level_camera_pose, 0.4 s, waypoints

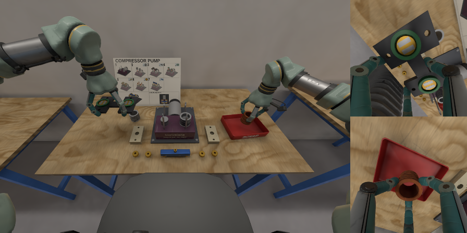R 383 428 430, 0 100 0, -100 0 -1, 48, tips 0 -32 146, 28 16 146, -28 16 146. L -249 315 363, 0 100 0, -1 0 100, 92, tips 0 45 150, 49 -32 147, -48 -33 148. Base. Head 0 45. Camera 529, 0 71 70, 100 0 0
R596607357500600500400500499048t500500500i500500500m500500500 L438579341500600500499500600092t500500500i500500500m500500500 B500500500 E500500

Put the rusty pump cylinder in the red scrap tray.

R596615357500600500400500499033t500515495i481489492m520488491 L438578341500600500499500600077t500482497i499507500m504510500 E501499
